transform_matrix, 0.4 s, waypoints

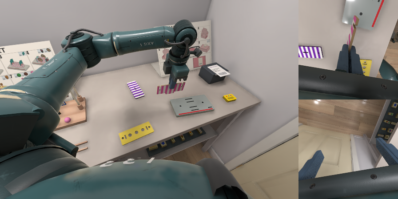R 331 -335 1143, 0 0 -100, 30 95 0, 110. L 502 120 955, 8 6 -100, -78 -61 -10, 3. Base. Head 26 47. Camera 102 35 1286, 62 30 -73, 43 -90 0
right matrix: -0.955 0.297 0.001 0.331 0.297 0.955 0.001 -0.335 -0.001 0.001 -1.000 1.143; gripper: 0.110
left matrix: 0.617 -0.784 0.075 0.502 -0.787 -0.613 0.064 0.120 -0.004 -0.099 -0.995 0.955; gripper: 0.003
base: 0.000 0.000 0.000
head: 0.446 0.812

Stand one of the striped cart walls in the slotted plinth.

right matrix: -0.955 0.296 0.001 0.331 0.296 0.955 0.000 -0.336 -0.001 0.000 -1.000 1.143
left matrix: 0.594 -0.798 0.104 0.559 -0.805 -0.589 0.073 0.036 0.003 -0.127 -0.992 0.950; gripper: 0.000
